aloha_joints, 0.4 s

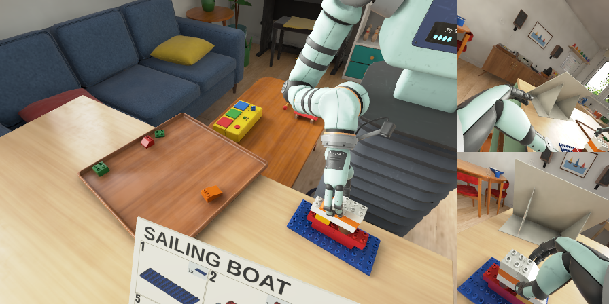R joints 5 17 -25 129 37 -94 76, 383 -93 117, 3 39 -92, 100 -8 0, 42, tips 13 12 104, 17 66 105, 3 67 105. L joints 2 80 -45 107 24 39 96, 361 279 152, 10 -98 -16, -99 -11 5, 81, tips 13 10 103, 18 -89 104, 3 -89 105. Torso joints 287. Base. Camera 754 -138 549, -61 -38 -70, -53 85 0
[0.036, 1.389, -0.781, 1.860, 0.422, 0.683, 1.682, 1.00, 0.013, 0.010, 0.103, 0.018, -0.089, 0.104, 0.003, -0.089, 0.105, 0.093, 0.301, -0.439, 2.252, 0.643, -1.647, 1.324, 0.52, 0.013, 0.012, 0.104, 0.017, 0.066, 0.105, 0.003, 0.067, 0.105, 0.287, 0.000, 0.000, 0.000]

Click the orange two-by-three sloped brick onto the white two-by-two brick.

[0.036, 1.389, -0.782, 1.860, 0.421, 0.684, 1.682, 1.00, 0.013, 0.010, 0.103, 0.018, -0.089, 0.104, 0.003, -0.089, 0.105, 0.108, 0.296, -0.390, 2.302, 0.711, -1.746, 1.356, 0.55, 0.013, 0.011, 0.104, 0.018, 0.067, 0.105, 0.003, 0.067, 0.105, 0.287, 0.000, 0.000, 0.000]
